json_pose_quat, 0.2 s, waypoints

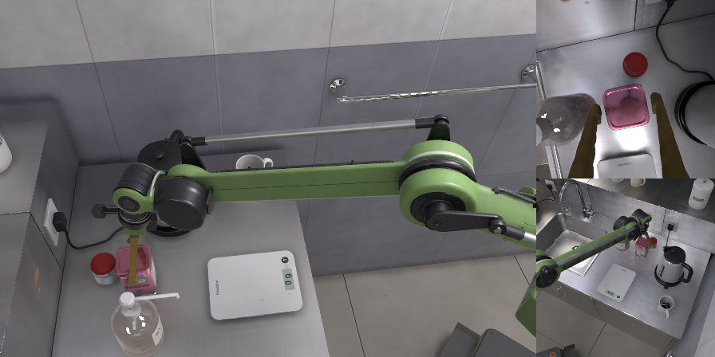R 548 -947 114, 14 -15 -98, -70 -72 0, 94. Camera 875 -326 1145, -53 -39 -76, -61 80 2
{"arm": {"position": [0.548, -0.947, 0.114], "rotation": [0.040, 0.921, -0.375, 0.095], "gripper": 0.094}}

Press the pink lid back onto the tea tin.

{"arm": {"rotation": [0.040, 0.921, -0.375, 0.096]}}
